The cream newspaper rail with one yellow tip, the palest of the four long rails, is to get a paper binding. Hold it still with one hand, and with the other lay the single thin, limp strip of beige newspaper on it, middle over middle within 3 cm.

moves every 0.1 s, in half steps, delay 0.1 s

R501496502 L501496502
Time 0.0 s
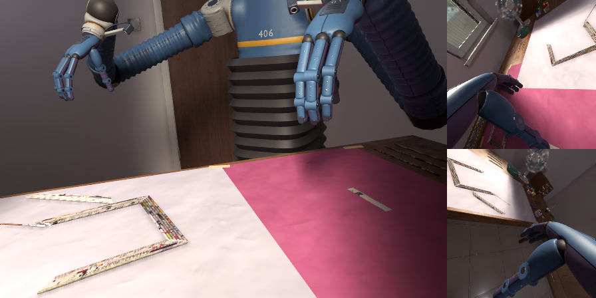C515 R409516487500600500447500415116t515473639i523611642m506611642r489611637e382509614 L538518378500600500554500584116t515527639i523389642m506389642r489388637e627538459

Rt508505502i500504499m500501500
Rt539529504i501518493m500510500r500505499
Rt567567490i502529487m499533495r498520496
Rt562600465i503540475m499541490r495534488
Rt517610446i502525483m498542482r493539480
Rt482580456i501513489m499527482
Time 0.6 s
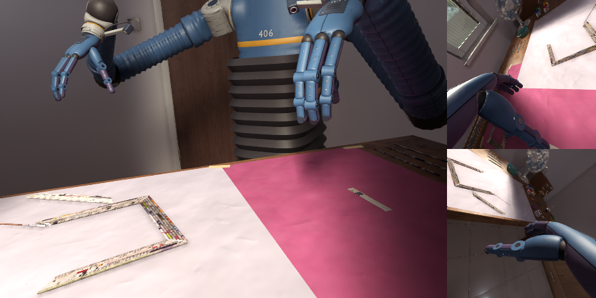C515 R409516487500600500446500416090t585537630i525642628m505643638r487632633e382509614 L538518378500600500554500584116t515527639i523389642m506389642r489388637e627538459

Rt474541477i501508491m499515487r497513490
Rm500507492r499506494
Rt491506497r500505495
Rr500503497 Li499500500m500502500
Li497500500m499521499r500512501
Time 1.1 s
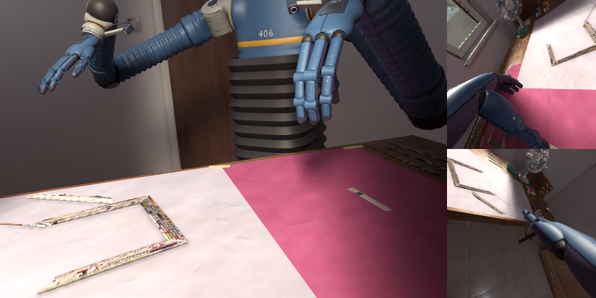C515 R409516487500600500446500416033t567618584i527660611m504672618r482661613e382509614 L538518378500600500554500584116t515527639i523389642m506389642r489388637e627538459

Rt498501500 Li495500500m499554482r499550491
Li494500500m500567458r500572464
Li495500500m501550443r502561437
Lr502529445
hold
